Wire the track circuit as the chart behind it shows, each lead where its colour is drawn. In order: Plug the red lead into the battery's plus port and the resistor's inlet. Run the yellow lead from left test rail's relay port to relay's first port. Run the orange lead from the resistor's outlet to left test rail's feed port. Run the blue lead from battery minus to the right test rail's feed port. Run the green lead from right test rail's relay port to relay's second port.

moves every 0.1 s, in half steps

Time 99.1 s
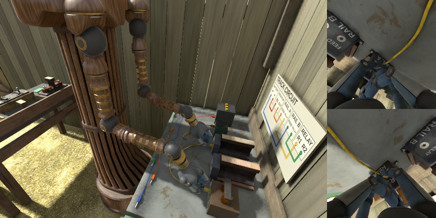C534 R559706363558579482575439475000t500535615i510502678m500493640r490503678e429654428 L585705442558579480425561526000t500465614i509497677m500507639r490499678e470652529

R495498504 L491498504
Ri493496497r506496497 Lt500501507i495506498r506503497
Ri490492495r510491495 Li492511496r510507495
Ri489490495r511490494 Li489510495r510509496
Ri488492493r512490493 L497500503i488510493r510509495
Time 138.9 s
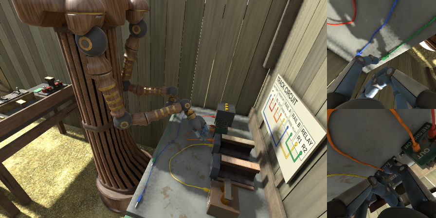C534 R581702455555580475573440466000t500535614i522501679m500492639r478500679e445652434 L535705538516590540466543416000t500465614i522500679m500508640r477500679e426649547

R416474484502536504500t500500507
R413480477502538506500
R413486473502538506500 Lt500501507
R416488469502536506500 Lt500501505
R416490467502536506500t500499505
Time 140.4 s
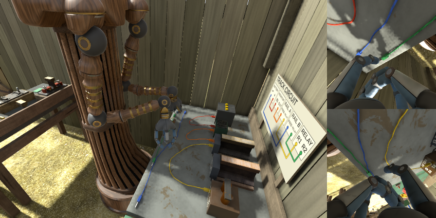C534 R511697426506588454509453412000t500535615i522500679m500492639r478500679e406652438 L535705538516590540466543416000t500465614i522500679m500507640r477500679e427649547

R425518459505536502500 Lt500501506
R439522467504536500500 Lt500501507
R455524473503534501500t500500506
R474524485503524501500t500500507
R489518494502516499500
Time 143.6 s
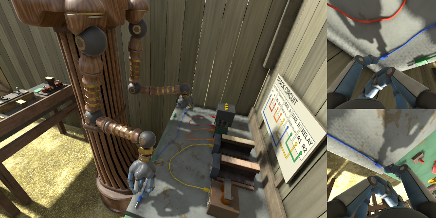C534 R479704355487591460472458414000t500535614i522500679m500492639r478500679e402651442 L561705551516590540466543416000t500465614i522500679m500507639r477500679e448653545

hold
R499500503 Lt500501505
R499500503t500499505
hold
Lt500501506
hold
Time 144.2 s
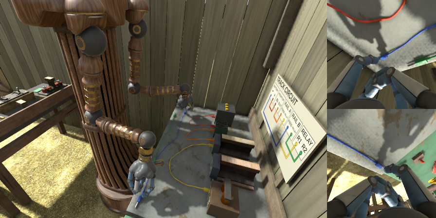C534 R479705355487591460472458414000t500534614i522500679m500492639r478500679e402651442 L561705551516590540466543416000t500465614i522500679m500508640r477500679e448653545

R498504501t500500506 L499504503t500500507
R498514501t500500507 L497512503
R499522503500502500500 L497522503498502501500
R499530503 L497530503498504501500t500501507
R501532502500502500500 L497532503500504500500t500501505
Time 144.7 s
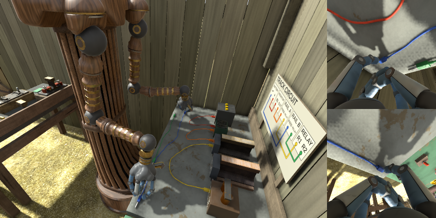C534 R479711355486591460471458414000t500535615i522500679m500492639r478500679e402651442 L560711552516591539464542417000t500465615i522500679m500507640r477500679e447653545

R500526500500502500500t500499505 L496526502500504500500
R498518501 L496520502
R498512501 L498512501499502498500t500501506
R498506501500502500500 L498506501t500501507
Rt500500506
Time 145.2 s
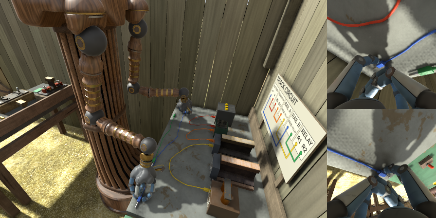C534 R479715355485591460470458415000t500534614i522500679m500492639r478500679e403652442 L560715552517591538463542417000t500465614i522500679m500507639r477500679e446653545

Rt500500507
Rm500493489
hold
Lt500501505
Rt500499505m500493489 Li493500500r507500500
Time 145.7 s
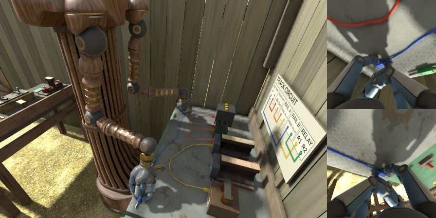C534 R479715355485591460470458415000t500535615i522500679m500492639r478500679e403652442 L560715552517591538463542417000t500465614i522500679m500507640r478500679e446653545

hold
Lt500501506i492500498r507500499
Lt500501507i489500496r510500497
Rt500500507 Li489500496r510500496
Li489501496r511501496
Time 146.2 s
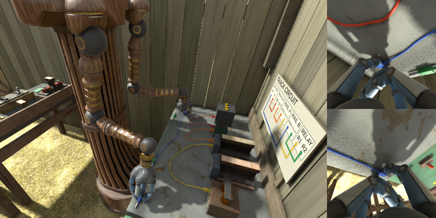C534 R479715355485591460470458415000t500535614i522500679m500492639r478500679e403652442 L560715552517591538463542417000t500465614i514500679m500508639r485500679e446653545

Li489501494r512501494
hold
Lt500501506
Rt500499505 Lt500501505i489500494r511500494
Rm500493490
hold
Rt500499506
Ri493500500r507500500
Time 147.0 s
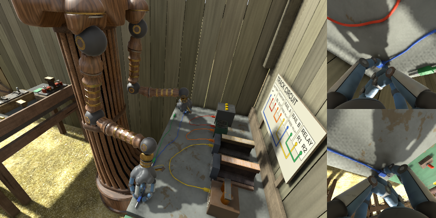C534 R479715355485591460470458415000t500535614i522500679m500492639r478500679e403652442 L560715552517591538463542417000t500465614i514500679m500508639r485500679e446653545

Rt500500507
Ri492500499m500493490r508500499
Ri489500496r510500496
Ri488499495r511500495
Rt500499505i488499494r512500494
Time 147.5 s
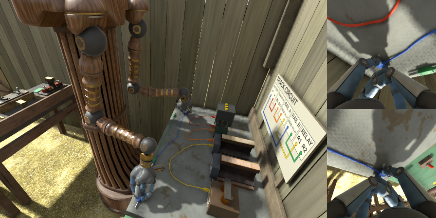C534 R479715355485591460470458415000t500535615i514500679m501493639r485500679e403652442 L560715552517591538463542417000t500465614i514500679m500508640r485500679e446653545

hold
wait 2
Rt500500506
Rt500500507
hold
hold
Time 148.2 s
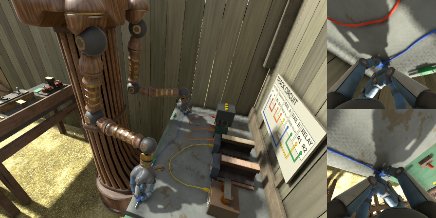C534 R479715355485591460470458415000t500535615i514500679m501492639r486500679e403652442 L560715552517591538463542417000t500465614i514500679m500508640r485500679e446653545

R501476502500492500500 L498488501500508500500
R503450501500484500500 L499474503500516500500
R512426502499476498500 L501462502500522500500
R526412500500468500500 L507454501500528500500
R549416498500466500500 L513452499500532500500
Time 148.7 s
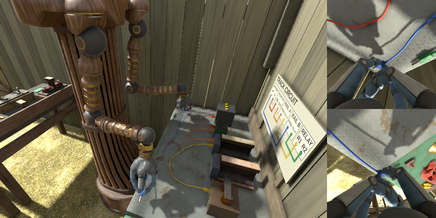C534 R484697355495591458489458410000t500535615i514500679m501493639r486500679e401651441 L562706552524591534447542426000t500465614i514500679m500508640r485500679e443653546

R570430497500466500500 L519454499500532500500
R587450501500466500500 L525458498500532500500
R594466509500466500500 L531460496500532500500
R596480519500466500500 L535466496500530500500
R594490531500464500500 L540472497500530500500
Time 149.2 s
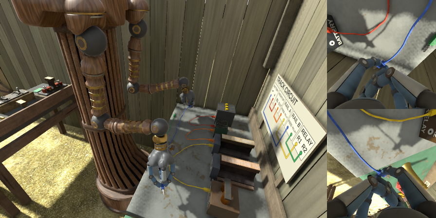C534 R510687358508591459519458411000t500535615i514500679m501493639r486500679e415654434 L571695551533591525427542446000t500465614i514500679m500508640r485500679e445653547

R591498543500464500500 L542478496499532498500
R586500552499466498500 L543484493499532498500
R579502561499466498500 L545490495500532500500
R572504572501464497500 L547494494500532500500
R566504577502464499500 L549498493499532498500
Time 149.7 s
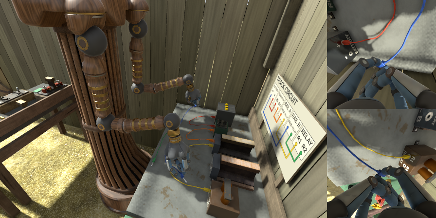C534 R533688374522591464548458423000t500535615i514500679m501492639r486500679e423654432 L584692548539591514414542471000t500465614i514500679m500508639r485500679e454654547

R561504581502466499500 L547502494499530498500
R558506584499466498500 L545506493499530498500
R556510585499464498500 L545512493500532500500
R554514586502464499500 L545514493500532500500
R553518582502466499500 L543518493499532498500
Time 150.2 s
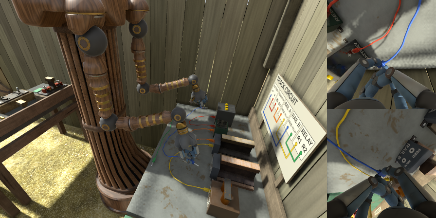C534 R550691398532591473570458443000t500535615i514500679m501493639r486500679e427654431 L598696546542591501409542498000t500465614i514500679m500508640r485500679e465654547

R553526578501466497500 L538522493499532498500
R550534570502464499500 L536524494499532498500
R544540549502464499500 L528524495499530498500
R537542526501468497500 L520520496499528498500
R523534510501476497500 L512514497502522499500
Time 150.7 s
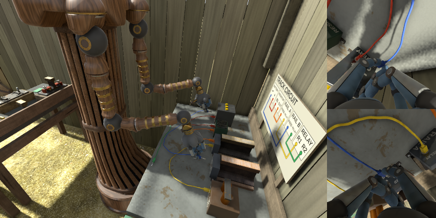C534 R563702413539591484585458468000t500535615i514500679m501492639r486500679e432654431 L606703544541591489412542523000t500465614i514500679m500508639r485500679e473653547

R510522498502484499500 L506508498502514499500
R502510495502492499500 L499504498500508500500
hold
hold
hold
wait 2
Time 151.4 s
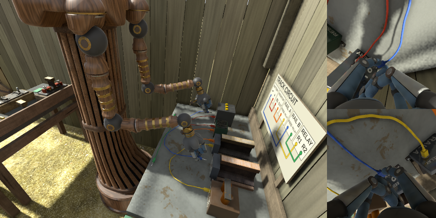C534 R564704413540591487586458472000t500535615i514500679m501493639r486500679e433654431 L607704544540591487414542528000t500465614i514500679m500508640r485500679e475653547

R497498497
hold
hold
hold
R506498500500496500500 L506498500
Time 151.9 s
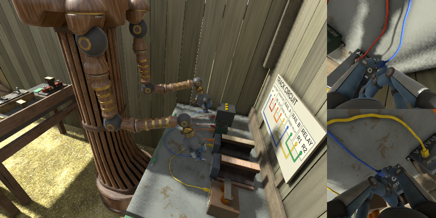C534 R564704412540591487586458472000t500535615i514500679m501493639r486500679e433654431 L607704544540591487414542528000t500465614i514500679m500508640r485500679e475653547

R514496498500494500500 L514498498499502498500
R520496496500496500500 L520498496
R521498494 L521498494
R517500493 L519496492
R513498495 L513498495
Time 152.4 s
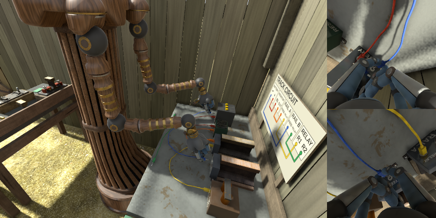C534 R570704411540591488587458475000t500535615i514500679m501493639r486500679e438653430 L613704542541590487414543529000t500465614i514500679m500508639r485500679e480652547

R509498494 L509496496500500500500
R509498494 L509496494
R507498497 L507498495
R506498498 L506498498
R504500498 L504498498
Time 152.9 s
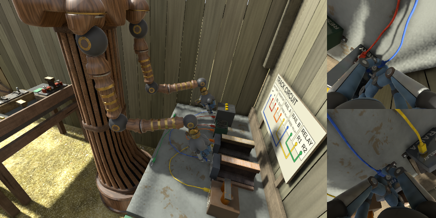C534 R573704410540591488587458475000t500535615i514500679m501493640r486499679e441653429 L615704542540590486414543529000t500465614i514500679m500508640r485500679e483652547

hold
hold
hold
hold
R506498498 L504498498498500494500
R513498495 L511498495495500489500
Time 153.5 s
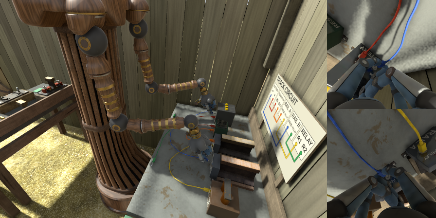C534 R574704410541591488587458475000t500535615i514500679m501492639r486499679e442653429 L616704541543589486415545528000t500465614i514500679m500508640r485500679e483652547

R517498493 L513498495495500487500
R513496495 L511498495497500486500
R509496494 L507498495
hold
L501496497499500498500
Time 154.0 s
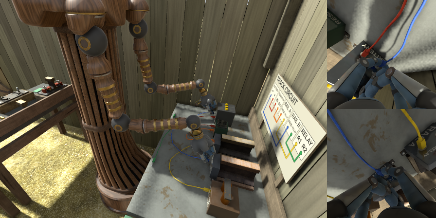C534 R576703409540591488587458475000t500535615i514499679m501493639r486498679e445652429 L619704540549586484419552527000t500465614i514502679m500508640r486502679e480652547

hold
Lt500500508i507500501r493500501
hold
L500498500
Li507499500r493499500
Lt500501505i503499499r497499499
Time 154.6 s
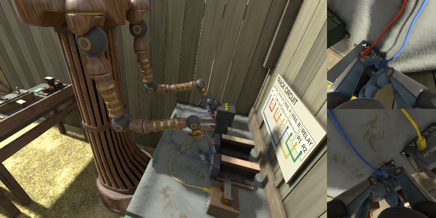C534 R576703409540591488587458475000t500535615i514499679m501493639r486498679e445652429 L619704540549585483419552527000t500465615i521502680m500507640r479502680e480652547

Lr499498499
Li500499500
Lt500501506
Lt500501507
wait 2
Ri507500500r493500500
L497498499
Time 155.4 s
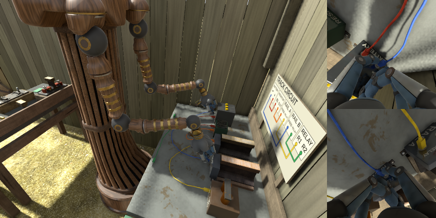C534 R576703409541591488587458475000t500535615i516499679m501493639r484498678e445652429 L619704540549585483419552527000t500465615i523500679m500507640r477500679e480652547

Lt500501506
Rt500499505i507500500m499493489r493500500 Lt500501505
Ri503501500r497501500
Lt500501506
Lt500501507
Rt500499506r501501500
Rt500500507i499500500
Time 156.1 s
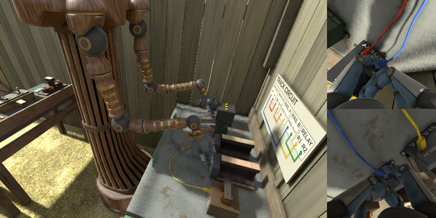C534 R577703409541591488587458475000t500535614i523500679m500492639r477500678e445652429 L619704540549585483419552527000t500465614i523500679m500508639r477500679e480652547

hold
hold
Lt500501506
R496500502499500498500t500499505 L496500500499500498500t500501505
R481508506496500484500m500493490 L483506505494500485500
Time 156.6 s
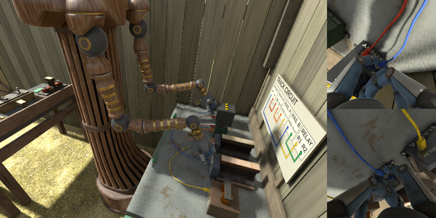C534 R576704409542590487586456475000t500535615i522500679m500493639r478500678e444652429 L619704540551584483420554527000t500465614i523500679m500507640r477500679e480652547

R467512509493500473500 L470510510491500471500t500501506
R464510508492500471500t500499506 L465510510489500468500t500501507
R474506506492500475500 L474506506490500470500
R488506503496500484500t500499507 L488506503494500481500
Rm499493489
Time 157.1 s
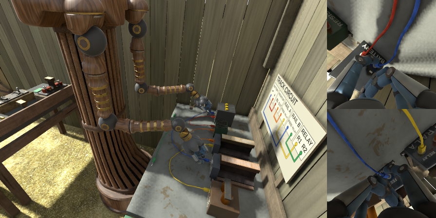C534 R571706411559579483575438478000t500535614i522500679m501492639r478500678e425654432 L613706542568569477434572522000t500465614i523500679m500507640r477500679e462654548

R501500497
Lt500501506
Rt500499505m500493489 Lt500501505
hold
R494496500 L496496500t500501506
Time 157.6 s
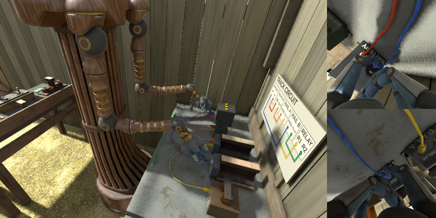C534 R571706411559579483575438478000t500535614i522500679m501492639r478500678e425654432 L614706542568569477434572522000t500465614i523500679m500508640r477500679e462654548

Rt500499506 L496496500
Lt500500508
Rt500500507
hold
Lt500501507
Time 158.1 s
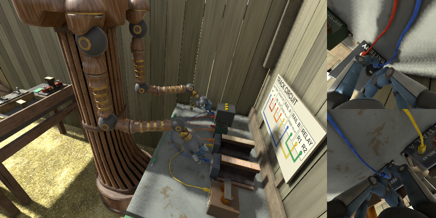C534 R571706411559579483575438478000t500535615i522500679m501492639r478500678e425654432 L613706542568569477434572522000t500465615i523500679m500507640r477500679e461654548

Lt500501506i493500500r507500500
Rt500499505 Lt500501505
Rm499493489 Li493500500r507500500
Lt500501506i493500499r507500499
Rt500499506 Li491500498r508500498
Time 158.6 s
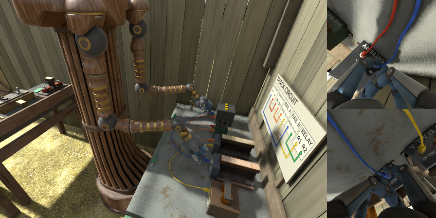C534 R570706411559579483575438478000t500535614i522500679m500492639r478500678e425654432 L613706542568569477434572522000t500465614i514500679m500508638r486500679e461654548

Lt500501507i490500496r509500497
Rt500500507 Lr507500497
L498496501i489500494r511500495
Li487500492r512500494
Lt500501505i486500491r512500493
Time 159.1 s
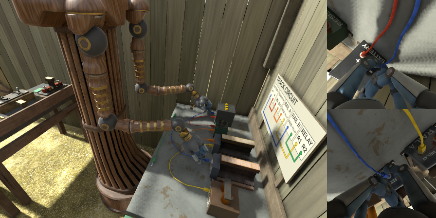C534 R570706411559579483575438478000t500535615i522500679m500493639r478500678e425654432 L613706542568569477434572522000t500466614i511500678m500508639r490500678e461654548

Rt500499505m500493490 Lr514500492
Lr514500491
Li486499491
Rt500499506
hold
Rt500499507 L499500498
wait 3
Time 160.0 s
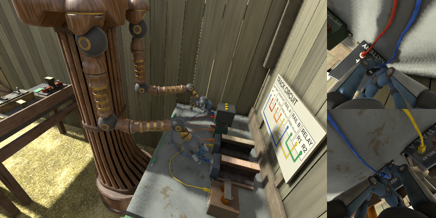C534 R570706411559579483575438478000t500535615i522500679m501493639r478500678e425654432 L614706542568569477434572522000t500466614i511500678m500508639r490500678e462654548

Rt500499505m499493489
Ri493500500r507500500
hold
Ri493500500r507500500
Rt500500506i493500499r507500499
Rt500500507i492500497r508500498
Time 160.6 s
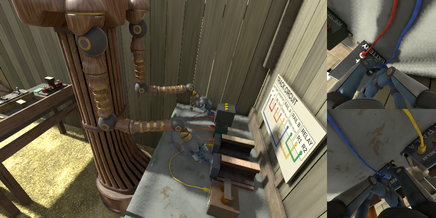C534 R570706411559579483575438478000t500535614i515500679m500492639r485500679e425654432 L614706542568569477434572522000t500466614i511500678m500508638r490500678e462654548

Ri491500496r509500497
Ri493500497r508500497
Ri491501497r510500496
Rt500499505r510500495
Ri490502496r512500494
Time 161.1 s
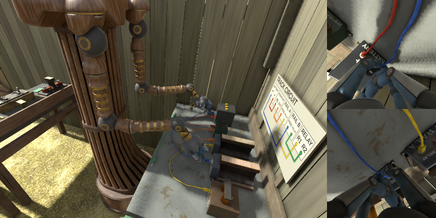C534 R570706411559579483575438478000t500535615i510500679m500493639r490500679e425654432 L614706542568569477434572522000t500466614i511500678m500508639r490500678e462654548

Ri487502492r514500491
Ri486502491
Rt500499506
hold
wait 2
R502500499
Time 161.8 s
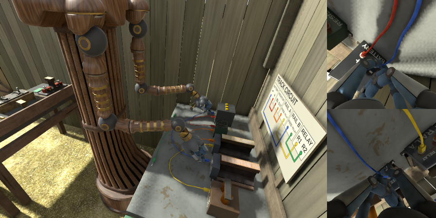C534 R570706411559579483575438478000t500534614i510500678m500492639r490500678e425654432 L614706542568569477434572522000t500466614i511500678m500508639r490500678e462654548

hold
hold
R509496496 L507496497
R519494492 L513494495
R522492491 L517494493
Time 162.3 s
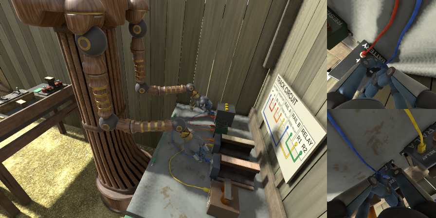C534 R572705410559579483576439478000t500535614i510497678m500492639r490498678e427654432 L614705542568569477434572522000t500466614i511502678m500508638r490502678e463654548

R522494491 L520494492
R525496492t500500507i492507495r509506495 L524494490
R523498493i489509493r513508493 L522496491
R521496494i486510491r513510492 L520496490
R521496494499500498500t500499505i486510491 L518496491i492495497r506493498
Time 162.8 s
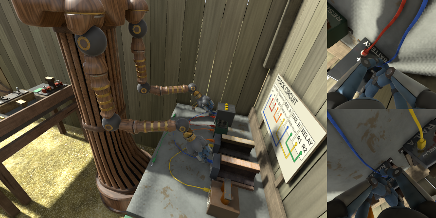C534 R575705409558579483576439478000t500535615i510497678m500493639r490497678e431654431 L618705541568570477434572522000t500466614i511505678m500508639r491506677e467654547

R513498495r514510491 L509500494i491490497r509489496
R502500499 L498502496r511489495
R494502502 L491502499t500500506i490489495r512490493
R491500504 L487500501t500500507i487490492r514490491
R494496502 Lt500500508i486492491r514491491
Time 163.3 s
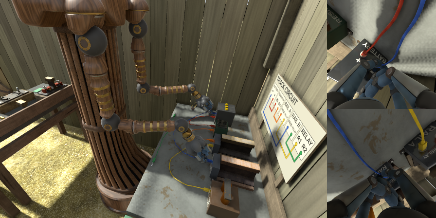C534 R574706410558579483576439478000t500535614i510504677m500492639r490503678e429654431 L616706541568570477434572522000t500465614i510497679m500508638r490497679e465654547

Rt500500507i494495497r507496497 L497496499
Ri491490496r510492496
Ri489490495r511490495 L499494498
R496500500t500499506i488490494r513491493
Rt500499505i486493491r514495491 Lt500501505i507500501r493500501
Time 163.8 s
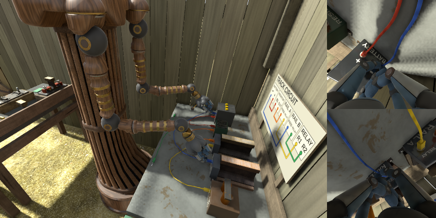C534 R575705410559578482575438478000t500535615i509497679m500493639r489497679e429654432 L616706542568570477434572522000t500465615i509493677m500507639r491494678e464654548

Ri486496491r514498491 Li507501501r493501501
Lt500501506r493502501
Lt500501507i507500501r493501501
Li507502500r493502500
Li507504500r493503500
